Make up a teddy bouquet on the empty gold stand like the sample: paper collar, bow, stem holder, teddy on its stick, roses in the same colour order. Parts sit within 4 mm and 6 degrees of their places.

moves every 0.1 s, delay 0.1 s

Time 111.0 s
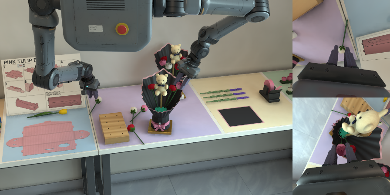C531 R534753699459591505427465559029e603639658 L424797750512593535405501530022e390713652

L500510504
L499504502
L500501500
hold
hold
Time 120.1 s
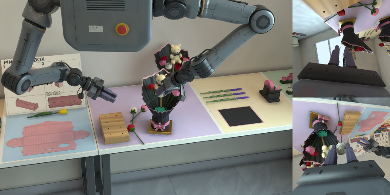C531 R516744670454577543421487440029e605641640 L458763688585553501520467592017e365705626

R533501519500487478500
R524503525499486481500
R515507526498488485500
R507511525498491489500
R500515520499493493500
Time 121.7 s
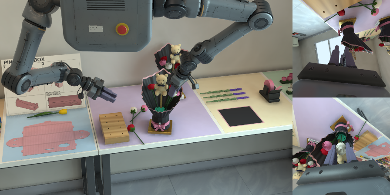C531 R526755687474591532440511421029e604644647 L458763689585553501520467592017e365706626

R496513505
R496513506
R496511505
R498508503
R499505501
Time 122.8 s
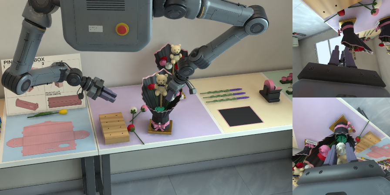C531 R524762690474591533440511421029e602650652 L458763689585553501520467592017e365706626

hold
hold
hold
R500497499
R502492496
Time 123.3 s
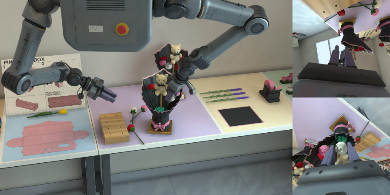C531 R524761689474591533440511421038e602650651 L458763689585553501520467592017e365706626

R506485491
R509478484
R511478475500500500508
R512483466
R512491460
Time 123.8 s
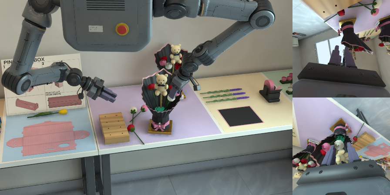C531 R529752678474591533440511421038e605638641 L458763689585553501520467592017e365706626

R510499457
R509505456
R509507457
R509507461
R507506468
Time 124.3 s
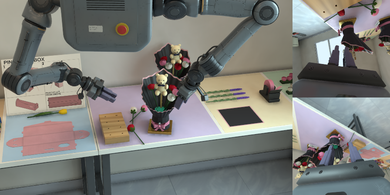C531 R534753655474591533439511421046e605635636 L458763689585553501520467592017e365706626

R505504477
R502502487
R501501495
hold
R500500500
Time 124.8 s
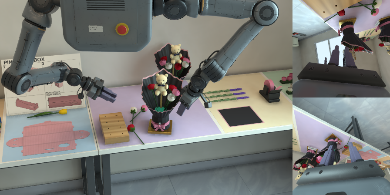C531 R535754648474591533439511421046e605637636 L458763689585553501520467592017e365705626

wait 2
B500498504
B501493515
B502485530
B502477544
B503471556
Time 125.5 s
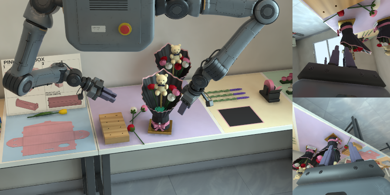C531 R538754653472591531445511417046e610637649 L459763689584553506514467593017e372705619

B504467564
B505465568
B505466569
B505468565
B504471557
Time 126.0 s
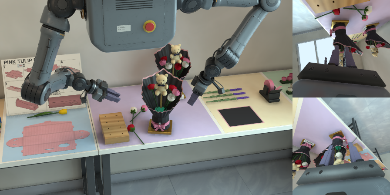C531 R549754676465591523467511406046e619637690 L463763690580553527490467594017e396705600

B503476546
B502484533
B501492517
hold
hold
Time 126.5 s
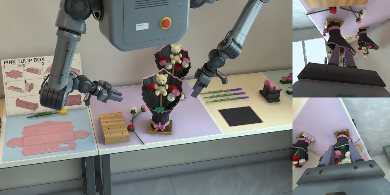C531 R552754688462591518480511403046e620637708 L465763692576553538478467592017e408705595

hold
hold
hold
R495505495500500501495
R488511488499501501500
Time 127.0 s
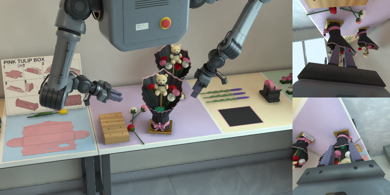C531 R551755687462591518479511403046e620639708 L465763691576553537478467592017e407705595

R479518480499501502500
R471523474498502503500e486553499
R465526472497505504500
R462526472496508504495
R459524476495512503500
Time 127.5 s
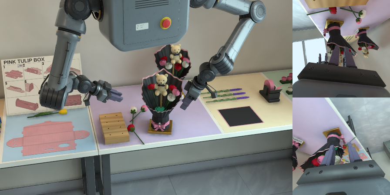C531 R535768674458589517471505404036e611667706 L465763691576553537478467592017e408706595

R457521480494515502495
R455519487493519502500e469547485
R454517496493522501495e467542485
R454517505494523500500e466538484
R455518511495523498496e464535484
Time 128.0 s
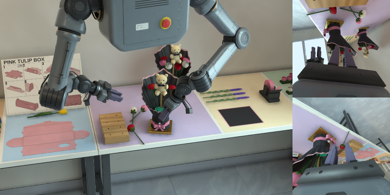C531 R510779669462590522438493422026e594693698 L465763691576553537478467592017e408706595

R456522516497522496500e460532484
R458526518499520496500e458529484
R462529519500516495500
R468531518501512495500
R477529515501508496500
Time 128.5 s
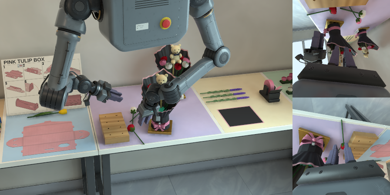C531 R488794679479593531415498448022e572708689 L465763691576553537478467592017e408706595

R486524510
R494515507500501499500
R498507504
hold
R500501500
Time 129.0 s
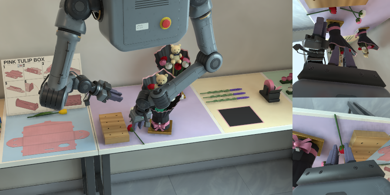C531 R484801683482593532413500451022e567710686 L465763691576553537478467592017e408706595

hold
hold
hold
R500504500
R500510501
R497518505
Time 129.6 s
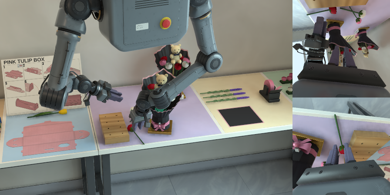C531 R484803683482593532413500451022e566710686 L465763691576553537478467592017e408706595

R495524508
R496520507e491502499
R498512504
R499505503
hold
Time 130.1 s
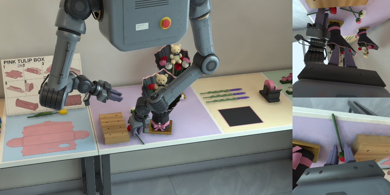C531 R482812686482593532413500451022e562711684 L465763691576553537478467592017e408705595

hold
R501500500500500500478
hold
hold
hold
hold
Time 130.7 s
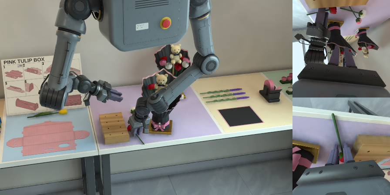C531 R482812686482593532413500451005e562711684 L465763691576553537478467592017e408705595

hold
hold
hold
R500494498 L502497497502503503530
R501486496501499501500 L505493494505507506500
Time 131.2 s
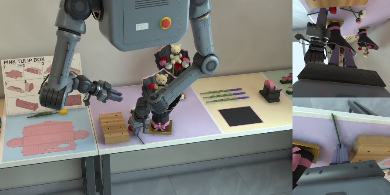C531 R482811686482593532413500451003e563711684 L465762691576554537481465592017e407705595

R501476491502496503500 L508487489509511509500
R500467487503492505500 L511483485512515512500
R500458482506487508500 L514480482514519515500
R500453480509482512500e515492517 L515478481515521516500
R504450482512479514500e519489518 L514478481515523515500
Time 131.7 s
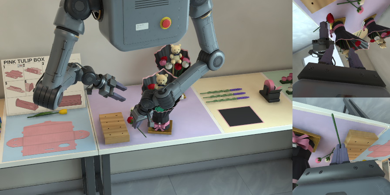C531 R482791678464587534425495434003e571707691 L471753682571565528519444581047e402702592

R508449486513477515500e524486517 L514478481514524514500
R511453492514477515500e528482519 L514478481513524514500
R513458498514478514500e527479522 L514479482513523512500
R513463502515479513500e525477523 L511482486511520510500e489502520
R512467504515480513500e522476524 L508486489507515507500e485501524
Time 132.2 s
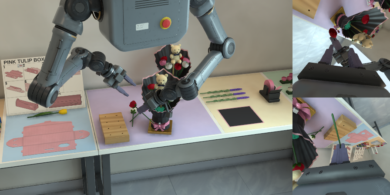C531 R488767674430564532459500409003e585697702 L478741672563576516562438547047e396703599

R509472504515480513500e519477522 L504492493504509504500e486500519
R505478502515480513500e520478514 L502496496502505502500e490499512
R501484499514482512500e516483507 L501499498e492498508
R499489498511486510500e512488502 Le493497505
R498494498507491506500e507493500
